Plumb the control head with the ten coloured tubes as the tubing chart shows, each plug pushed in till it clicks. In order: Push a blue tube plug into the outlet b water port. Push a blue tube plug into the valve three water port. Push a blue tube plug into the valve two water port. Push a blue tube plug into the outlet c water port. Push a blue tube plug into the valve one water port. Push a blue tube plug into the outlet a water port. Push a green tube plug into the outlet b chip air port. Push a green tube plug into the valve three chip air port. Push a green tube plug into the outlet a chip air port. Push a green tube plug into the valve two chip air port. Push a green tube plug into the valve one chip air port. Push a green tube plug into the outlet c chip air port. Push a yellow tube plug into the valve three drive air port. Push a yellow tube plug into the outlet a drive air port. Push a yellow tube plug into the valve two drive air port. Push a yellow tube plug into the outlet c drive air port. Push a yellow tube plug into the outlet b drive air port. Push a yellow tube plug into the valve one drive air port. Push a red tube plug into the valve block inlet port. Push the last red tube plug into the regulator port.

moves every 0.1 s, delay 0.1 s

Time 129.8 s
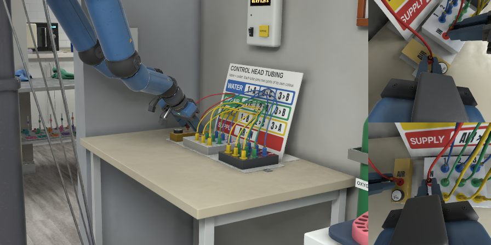C512 R517606724551575543564500423014e459535630 L505606747555575463444500417014e421534716

R501505499501500500500 L499503499499500501500
R500505499 L499505500
R500506500 L500506500
R500508500 L500508500
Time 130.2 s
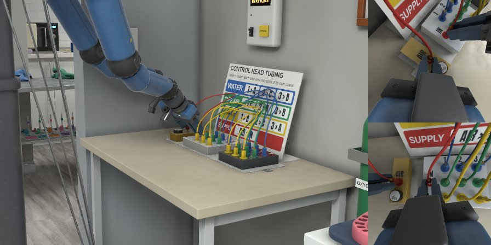C512 R518608724551574543564501423014e459534630 L505608747555574462444499417014e422533717

R500509500 L500509500
R500512500 L500512500
R500514500 L500514500
R500515499 L500515500
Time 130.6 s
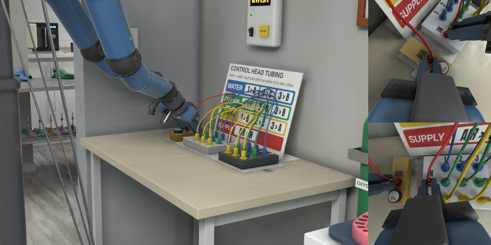C512 R518609724553573544564501423014e460533632 L505610747556574462444500417014e423531719

R500514499 L500512500
L500511500501500502500
hold
R500508499 L500508500
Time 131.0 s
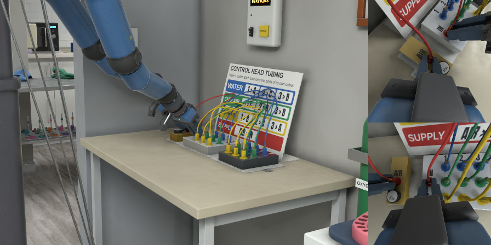C512 R518610724553572544564500423014e460533633 L505610747556573462444500417014e424530719

R500505499 L500504500
R500501499 L500501500
R500499499 L500498500
R500498500
